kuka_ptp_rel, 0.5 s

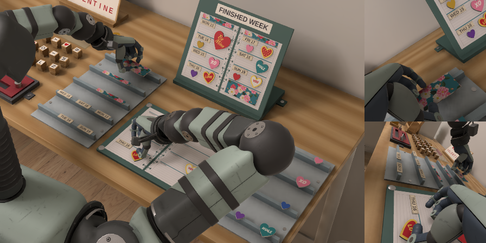R joints 125 36 47 121 11 -2 -44, 430 -8 16, -20 33 -92, 70 71 10, 21, tips 13 16 90, 13 63 92, 6 36 62, -8 34 55. L joints 114 29 52 72 27 -16 -32, 667 139 30, -4 -37 -93, -99 13 0, 19, tips 13 -16 91, 14 -59 92, 5 -36 57, -8 -35 51. Torso joints 549. Base. Camera -338 -545 1011, 63 34 -70, 47 -88 0

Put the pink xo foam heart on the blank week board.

R: PTP_REL {A1 7.69, A2 12.45, A3 -7.58, A4 -1.98, A5 3.67, A6 -11.36, A7 -6.65}
R: GRIP(21.2)
L: PTP_REL {A1 4.75, A2 0.42, A3 2.76, A4 20.80, A5 3.74, A6 14.17, A7 10.82}
L: GRIP(16.0)
